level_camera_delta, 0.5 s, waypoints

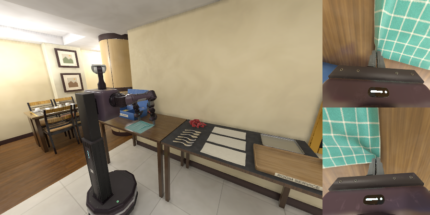R -110 630 1496, 8 98 19, 54 -21 82, 2. L -326 630 1641, 15 98 16, -54 21 -81, 3. Base. Camera 656, -1 26 96, 100 3 0

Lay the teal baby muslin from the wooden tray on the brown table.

R505500502500500500498 L498499506500500500503 B500500500
